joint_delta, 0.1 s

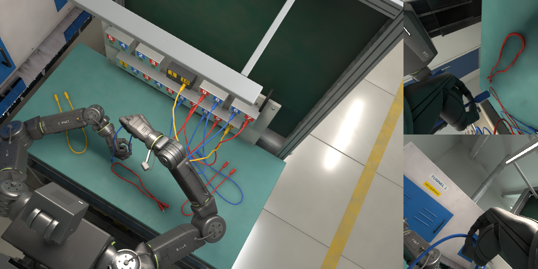R joints 74 35 -44 114 100 -45 -5, 443 35 415, 11 73 -68, 15 66 73, 0, tips 15 30 90, 16 44 92, 5 38 53, -8 36 47, -18 35 43. L joints 48 40 -51 104 -63 67 37, 451 13 148, 38 -84 -39, 92 36 13, 0, tips 15 -31 91, 16 -45 92, 5 -38 53, -8 -35 47, -18 -35 43. Torso joints 656. Base. Camera 16 -312 1710, 38 8 -92, 49 -86 13

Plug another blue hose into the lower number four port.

R485496496493499504480501t501507497i502491494r500499500l500500500 L532494489483456520464500t501488494i502511493m500500500r500500500l500501501 B500500500
